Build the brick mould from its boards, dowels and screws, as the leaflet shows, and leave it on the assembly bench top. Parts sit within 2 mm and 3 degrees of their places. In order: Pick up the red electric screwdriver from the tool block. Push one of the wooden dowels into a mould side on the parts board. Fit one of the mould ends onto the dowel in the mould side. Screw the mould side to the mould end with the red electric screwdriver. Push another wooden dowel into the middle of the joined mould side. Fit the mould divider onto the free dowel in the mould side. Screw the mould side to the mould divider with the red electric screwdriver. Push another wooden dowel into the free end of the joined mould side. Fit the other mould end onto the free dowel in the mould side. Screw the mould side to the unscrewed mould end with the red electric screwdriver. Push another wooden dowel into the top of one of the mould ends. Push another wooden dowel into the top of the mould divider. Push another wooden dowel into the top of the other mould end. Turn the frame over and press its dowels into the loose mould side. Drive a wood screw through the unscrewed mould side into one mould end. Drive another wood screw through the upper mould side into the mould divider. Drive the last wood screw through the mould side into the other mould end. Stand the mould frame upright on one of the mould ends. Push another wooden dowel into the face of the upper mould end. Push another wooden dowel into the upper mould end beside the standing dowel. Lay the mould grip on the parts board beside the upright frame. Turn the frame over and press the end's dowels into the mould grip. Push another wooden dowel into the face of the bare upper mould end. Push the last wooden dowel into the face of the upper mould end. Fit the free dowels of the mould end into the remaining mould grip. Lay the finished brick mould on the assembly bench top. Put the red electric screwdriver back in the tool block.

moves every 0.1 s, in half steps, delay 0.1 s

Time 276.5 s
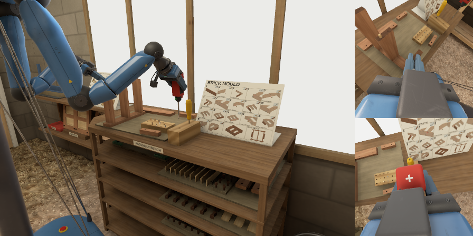C518 R499548510541571557581500442046e408546454 L389547579579562496496498400016e308549520

L500494500
L502482502
L505472505
L505478505
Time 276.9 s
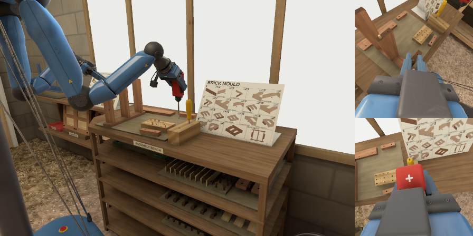C518 R499548510541571557581500442046e408545454 L389545580578562496496498400016e310549523

hold
hold
L498500500500500500484
hold
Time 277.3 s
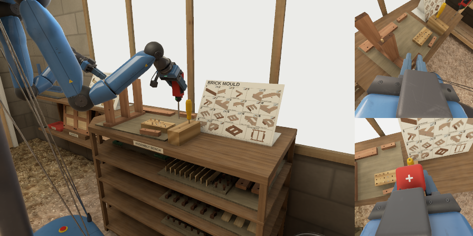C518 R499548510541571557581500442046e408545454 L390543580578562496496498400016e310549524

hold
hold
L498502500
L498510498
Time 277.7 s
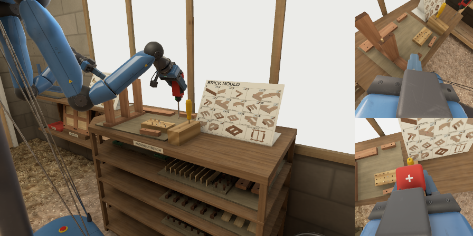C518 R499548510541571557581500442046e408545454 L390543580578562496496498400000e310549524

L498518498
L498522500
L500532500
L500538500
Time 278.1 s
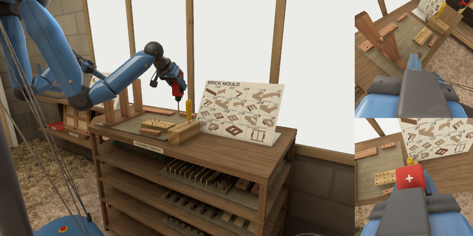C518 R498548509541571558581500442046e408545454 L390545580579561496496499400000e309549522

L500544500497500503500
L500548500
L500552500
L500550500
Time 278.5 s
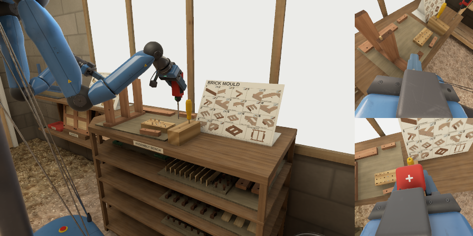C518 R498548509541570558581500442046e408545454 L389547580581558497496500400000e308548519

L503504507500500500510
L503504507500500502505
L505504505
L500504502499500504500
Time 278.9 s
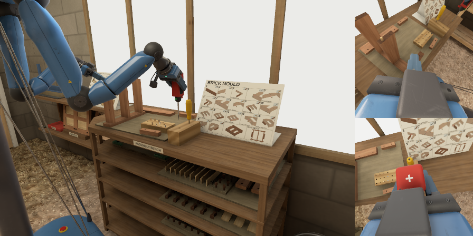C518 R499549510541571557581500442046e408546454 L390547581582557497496500400000e308549519

hold
L500502498
hold
R510490492500502500500 L500488492489498504500
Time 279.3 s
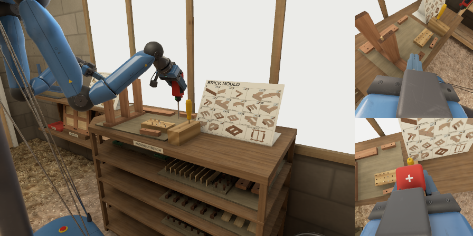C518 R498548510541571557581500442046e408546454 L390547581582558497496500400000e308549520

R521476478500508500500 L499468484474492509500
R534460466500512500500 L501456476457486509500
R541454460500512500500 L502460470439480507500
R540456459500512500500 L505466468429478505500
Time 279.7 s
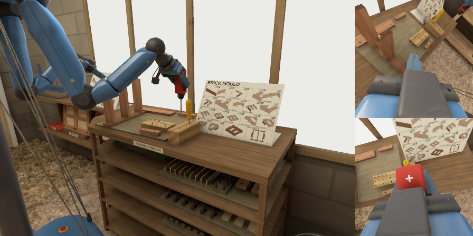C518 R504542505545571555577500437046e414543454 L390541577579560489505476403000e311549526

R534462466500512500500 L505468468427476507500
R521474480 L504470472426478512500
R506488491 L503474476427480515500
L504486491427480517500
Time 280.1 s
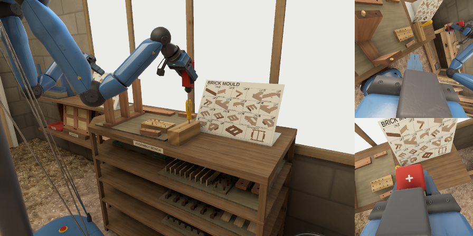C518 R511536498548571552573500432046e419542454 L391534571578554470523430433000e315549532

L507498508427478517500
L511512525427478517500
L516524540426480519500
L516530549428484521500
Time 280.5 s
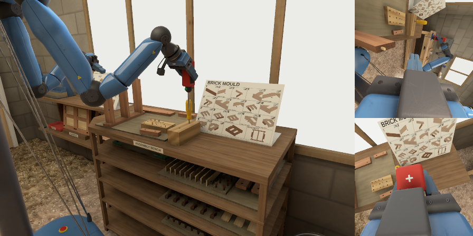C518 R511536498548571552573500432046e419542454 L394535573578543455541410484000e317548538

L515534554430486522500
L517536555429486525500
L517536555430490528500
L513532552435494527500
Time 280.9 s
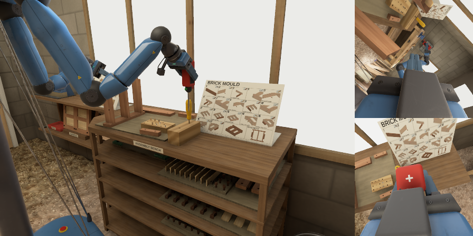C518 R511536499548571552573500432046e419542454 L397542585577529443555425536000e322545550

L513530546441496526500
L508520530461496518500
L502508511486498507500
hold
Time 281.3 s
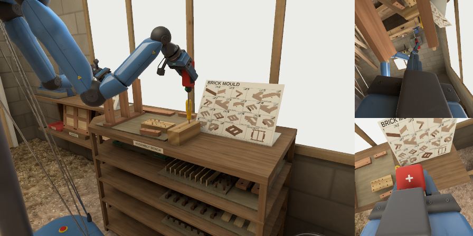C518 R511536499548571552573500432046e419542454 L400548594575518436563452561000e325542558

R498496498
hold
hold
hold
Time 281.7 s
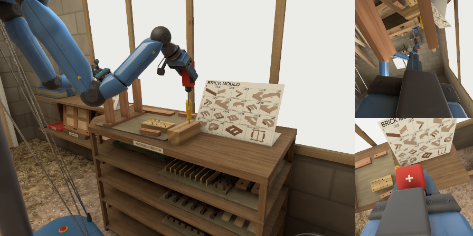C518 R511536498548571552573500432046e419542454 L400548593575518436563452561000e325542557

L498500502
R498496498
L498500500
hold
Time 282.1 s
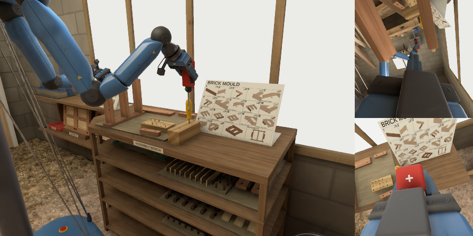C518 R511536498548571552573500432046e419542454 L400548594575519436563452561000e325542557

hold
R500500500
R500508500e498508500 L498508500e500508500
R498520500e498522500 L498522500e500522500
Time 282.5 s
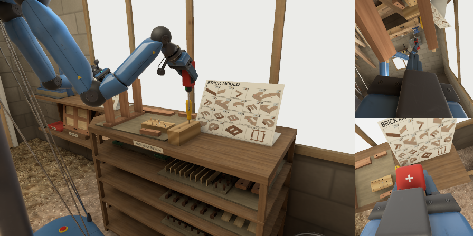C518 R511537498548571552573500432046e419542454 L399549594575519436563452560000e325543557

R498534500e498536500 L498536500e500536500
R498544500e496542499 L500546500e500542500
R498550500e494544499 L500552500e500542500
R498544500e496542499 L500546500e500542500
